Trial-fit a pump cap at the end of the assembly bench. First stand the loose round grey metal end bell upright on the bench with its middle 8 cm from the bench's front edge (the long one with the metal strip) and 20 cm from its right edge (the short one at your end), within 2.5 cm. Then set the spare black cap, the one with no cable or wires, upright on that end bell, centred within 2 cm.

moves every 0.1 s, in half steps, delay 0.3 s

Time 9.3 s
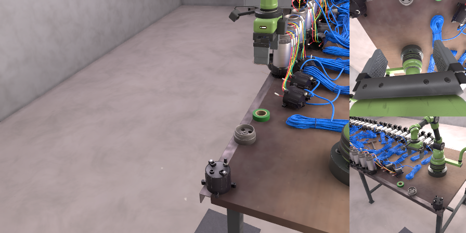C533 R554599466500600500547500588094

hold
R498510502
R494524504
R488552508
R480580513
R474600517
R472612517
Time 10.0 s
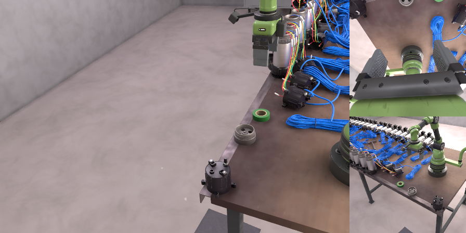C533 R553602466500600500547500588094

R472616519
R472618519
R472618519
R472618517
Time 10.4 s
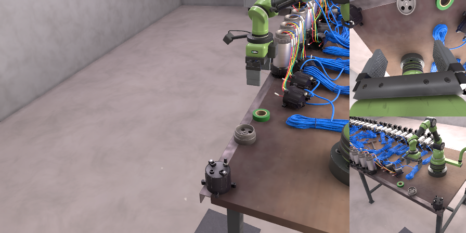C533 R548621469501600500547500588094

R474618517
R476618517
R480612515
R484600510
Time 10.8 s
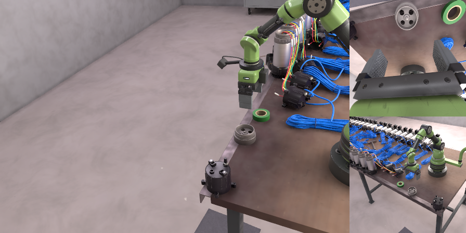C533 R543645473501600500547500588094

R488580506
R494556504
R496534502
hold
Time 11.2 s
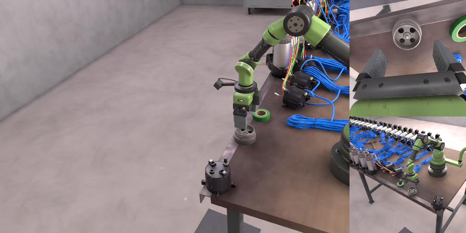C533 R541660474501600500547500588094

hold
hold
R500502500
R500516498
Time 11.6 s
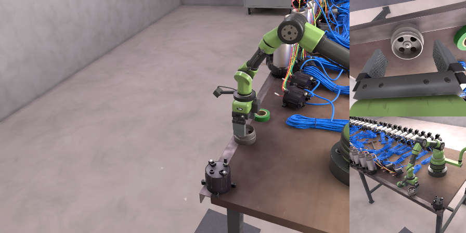C533 R540664475500600500547500588094

R500532498
R500548498
R500552498
R500546498
R500532500
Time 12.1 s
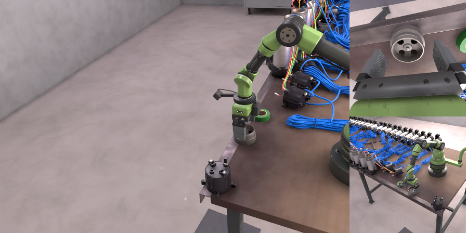C533 R540670474500600500547500588094

R500518500
hold
hold
hold
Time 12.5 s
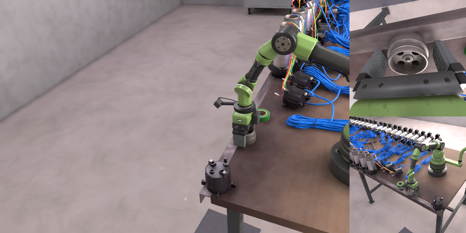C533 R540676474500600500547500588094

R500500500500500500466
hold
hold
hold
hold
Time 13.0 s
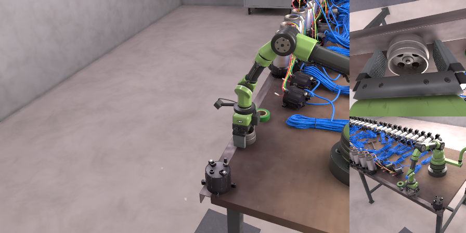C533 R540676474500600500547500588084

hold
R500486500
R500470496
R497448480
R497436456
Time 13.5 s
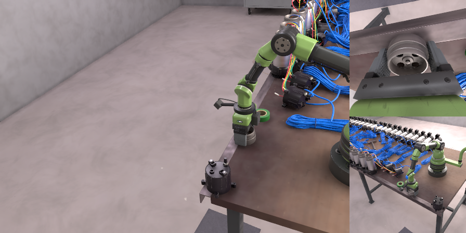C533 R540676474500600500547500588073

R494448426
R493470402
R493498400
R494514414
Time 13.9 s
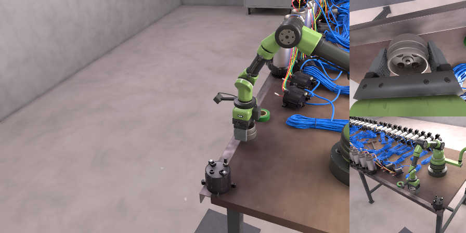C533 R540666468500600501547500588073

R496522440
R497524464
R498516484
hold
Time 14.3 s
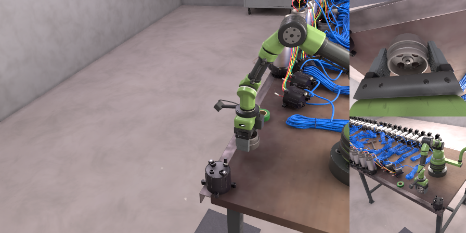C533 R538667452500600500547500588073

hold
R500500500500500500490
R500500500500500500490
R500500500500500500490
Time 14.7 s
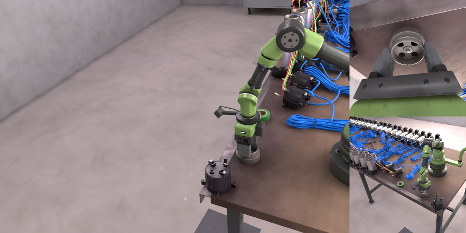C533 R538669451500600500547500588062

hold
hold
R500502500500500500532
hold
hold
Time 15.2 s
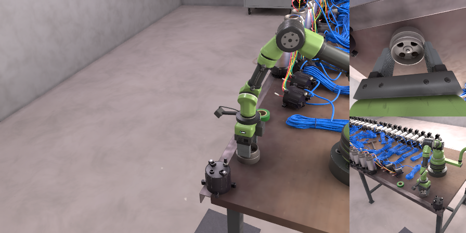C533 R538669451500600500547500588072

hold
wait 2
R500480500
R498456498
R492422490
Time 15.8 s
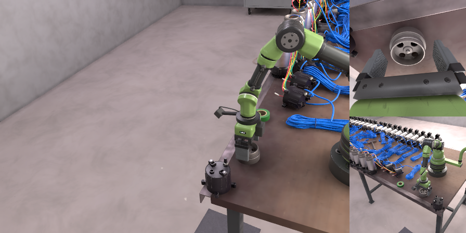C533 R538669451500600500547500588094

R479402479
R457406455
R434426434
R418460414
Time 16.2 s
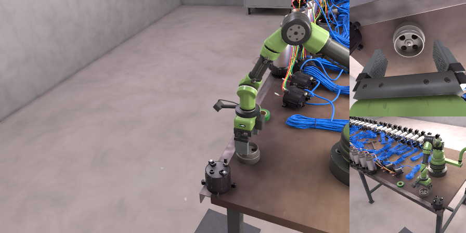C533 R537658449500600500547500588094

R409486406
R413506408
R422516418
R440520438
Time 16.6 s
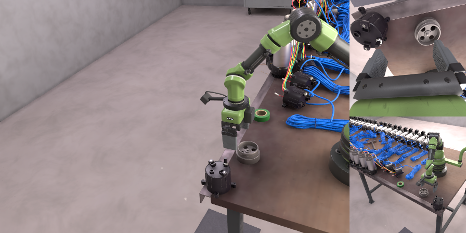C533 R524648436500600501547499588094

R459518457
R477512477
hold
R496502496
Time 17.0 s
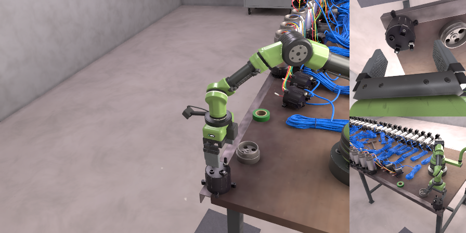C533 R513651424501600501547499588094

hold
hold
R500514498
R502530498
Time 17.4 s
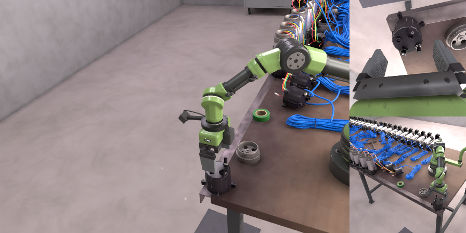C533 R511652423500600500547500588094

R502550498
R500562498
R500564500
R500558500
R500544500
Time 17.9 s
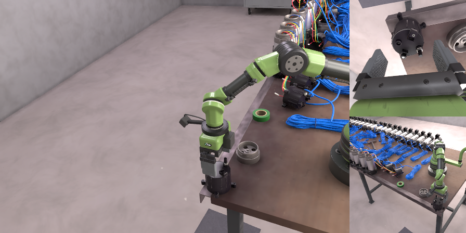C533 R512657423500600500547500588094

R500530500
hold
R500506500
hold
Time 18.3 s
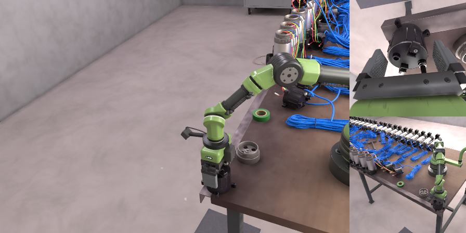C533 R512668423500600500547500588094

hold
hold
R500500500500500500466
hold
hold
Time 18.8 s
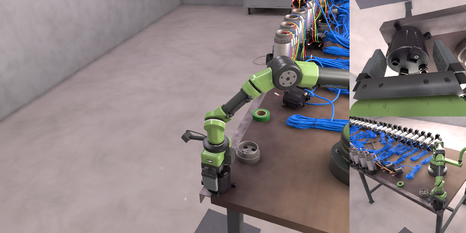C533 R512668423500600500547500588094

hold
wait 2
R500486500
R500470500
R502442504
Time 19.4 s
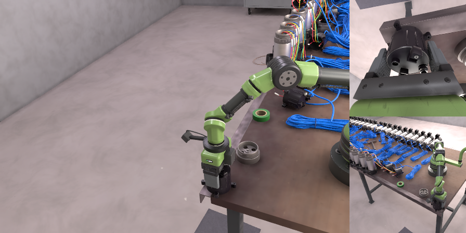C533 R512668423500600500547500588073

R510418510
R527410529
R547416549
R566438570
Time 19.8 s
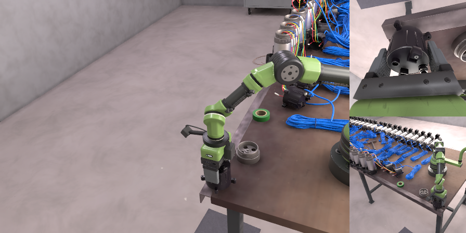C533 R512660423500600500547500588073

R578462580
R582484586
R582500586
R574510576
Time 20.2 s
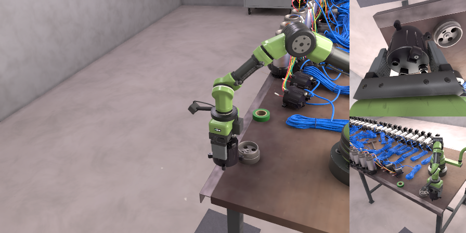C533 R522648434499600500547500588073

R562516562
R541518543
R525518525
R512514512
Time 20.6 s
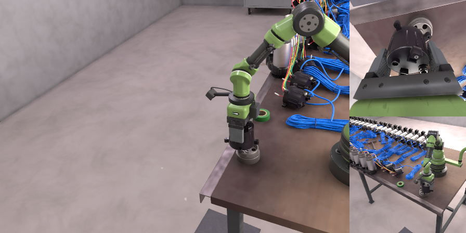C533 R535649447500600500547500588073

R506508506
hold
hold
hold
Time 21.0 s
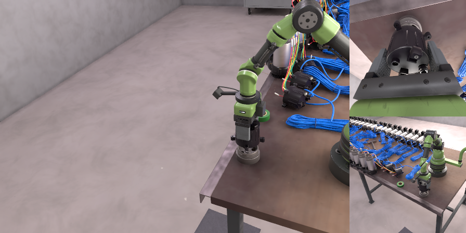C533 R538651450500600500547500588073

R500514500
R500528500
R500536500
R500536500
R500532500
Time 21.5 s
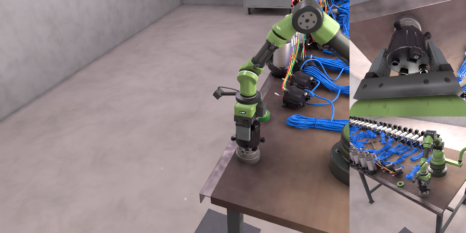C533 R538654450500600500547500588073

R500530500
R500526500
R500522500
R500514500
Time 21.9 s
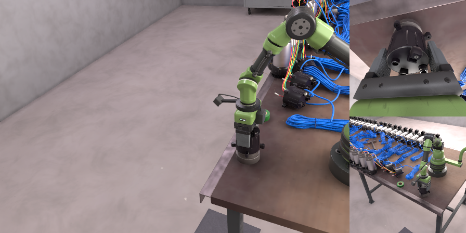C533 R538659450500600500547500588073

hold
hold
hold
R500502500500500500521
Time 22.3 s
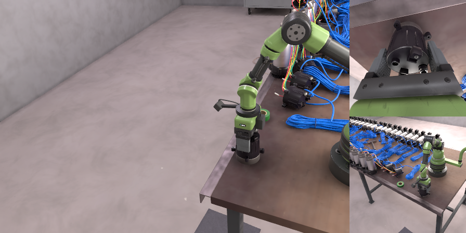C533 R538663450500600500547500588073

hold
hold
hold
R500490500
R500470500
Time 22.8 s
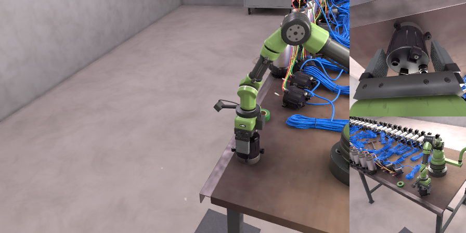C533 R538663450500600500547500588094

R502438500
R504404500
R512386498
R522384493
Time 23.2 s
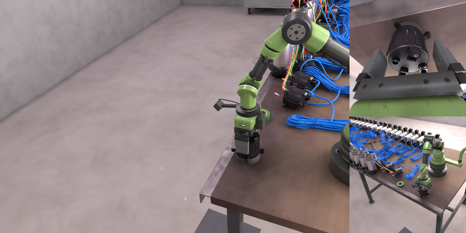C533 R538660450500600500547500588094

R528404489
R530434489
R522462491
R514484496
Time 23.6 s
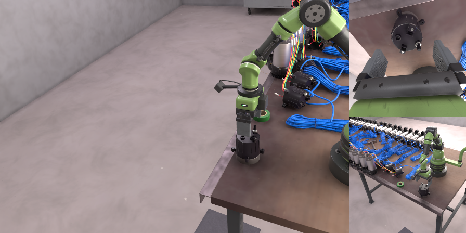C533 R541641450500600500547500588094

hold
hold
hold
hold
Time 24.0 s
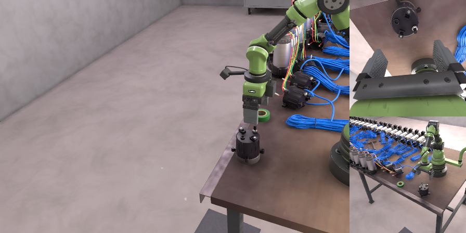C533 R544634449500600500547500588094

hold
hold
hold
hold
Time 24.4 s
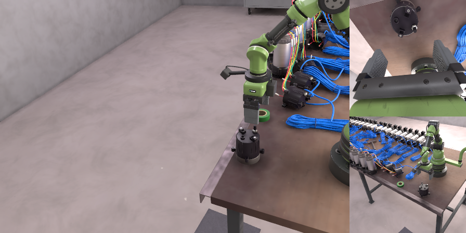C533 R544634449500600500547500588094

hold
hold
hold
hold
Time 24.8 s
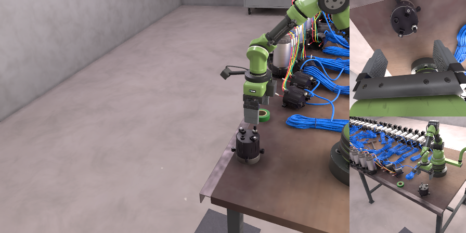C533 R544634449500600500547500588094

done
